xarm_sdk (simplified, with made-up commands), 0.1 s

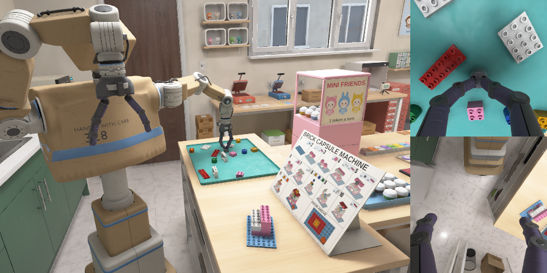R 342 -56 418, 0 0 -100, 0 100 0, 126, tips 0 -74 146, 0 74 147. L -124 720 40, 0 0 -100, 6 100 0, 6, tips 0 11 146, 0 -12 147. Base. Camera 1003 -282 629, -76 57 -33, 61 79 -4
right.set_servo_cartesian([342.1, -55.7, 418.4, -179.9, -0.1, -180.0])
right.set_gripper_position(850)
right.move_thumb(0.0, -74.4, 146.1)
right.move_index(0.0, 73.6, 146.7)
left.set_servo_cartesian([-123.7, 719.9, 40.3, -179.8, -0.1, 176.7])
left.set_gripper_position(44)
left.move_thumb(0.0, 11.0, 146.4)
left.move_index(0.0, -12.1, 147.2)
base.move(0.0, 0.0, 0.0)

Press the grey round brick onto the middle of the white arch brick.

right.set_servo_cartesian([342.0, -55.5, 418.3, -179.8, -0.1, -180.0])
left.set_servo_cartesian([-123.8, 719.8, 39.8, -179.8, -0.1, 176.7])
left.set_gripper_position(0)
left.move_thumb(0.0, 1.6, 142.5)
left.move_index(0.0, 2.0, 141.2)
base.move(0.1, 0.0, 0.0)
